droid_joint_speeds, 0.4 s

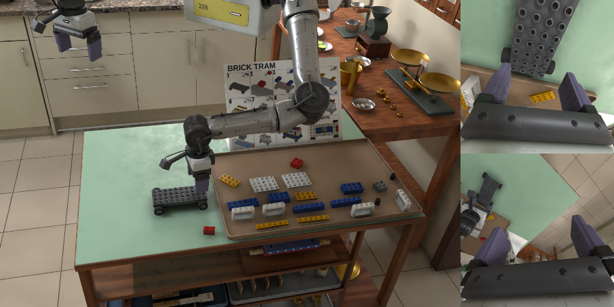R joints 99 28 -88 82 97 -98 54, 593 -139 437, 0 0 -100, 0 -100 0, 94. L joints 49 32 -71 88 57 -84 9, 517 172 72, -1 0 -100, -68 -73 0, 74. Torso joints 469. Base. Camera 1385 711 958, -71 -36 -61, -47 88 4

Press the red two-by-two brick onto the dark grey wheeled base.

[0.00, 0.00, 0.00, 0.00, 0.00, 0.00, 0.00, 0.00, -0.33, 0.56, 0.11, 0.74, -0.08, 0.01, 0.58, 0.22, 0.000, 0.000, 0.000, 0.000]
